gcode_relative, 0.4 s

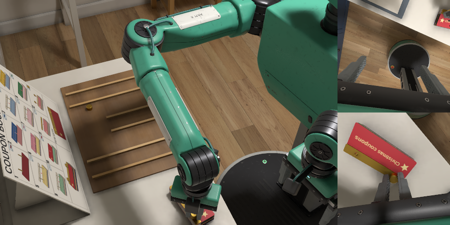R 546 102 43, 0 -1 -100, -67 74 -1, 17. L 401 280 233, 0 0 -100, 0 -100 0, 110. Base. Camera 905 539 1059, -36 -56 -75, -84 54 0

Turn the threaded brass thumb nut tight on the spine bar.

T1 G91 G1 X0.4 Y0.0 Z-2.0 A-0.3 B-0.3 C-46.7 S0.0
T2 G91 G1 X-0.4 Y0.1 Z0.1
